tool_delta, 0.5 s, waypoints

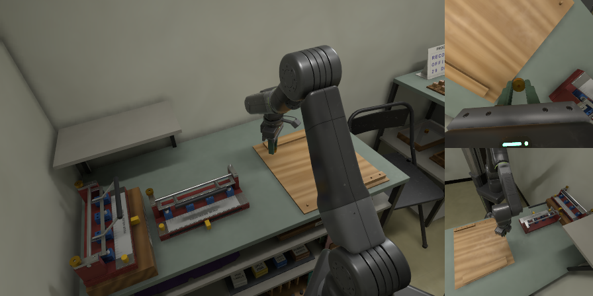R 127 721 856, 1 100 0, -45 0 -89, 25. Base. Camera 851, -6 63 77, 99 10 0

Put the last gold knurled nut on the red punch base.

R407597471500500426475 B500500500
